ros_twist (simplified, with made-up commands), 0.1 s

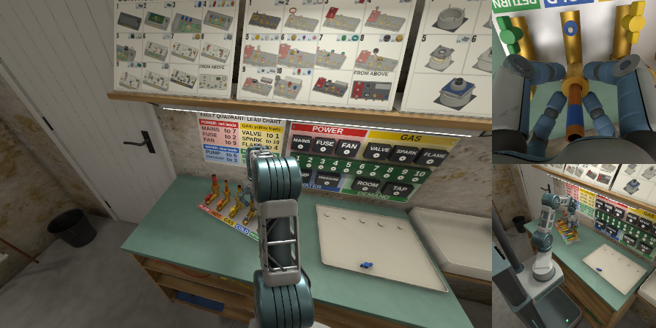R 560 247 88, 0 0 -100, 94 33 0, 37, tips 0 -28 156, 29 0 157, 0 29 157, -27 0 156. Base. Camera 25 180 734, 78 15 -61, 19 -98 0

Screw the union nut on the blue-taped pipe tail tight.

twist: {linear: {x: 0.002, y: 0.005, z: -0.003}, angular: {x: 0.00, y: 0.00, z: 1.84}}
gripper: {position: 0.035}
thumb: {thumb_x: 0.000, thumb_y: 0.037, thumb_z: 0.001}
index: {index_x: -0.053, index_y: 0.000, index_z: 0.000}
middle: {middle_x: 0.000, middle_y: -0.037, middle_z: 0.000}
ring: {ring_x: 0.036, ring_y: 0.000, ring_z: 0.000}
cmd_vel: {linear: {x: 0.000, y: 0.000}, angular: {z: 0.00}}
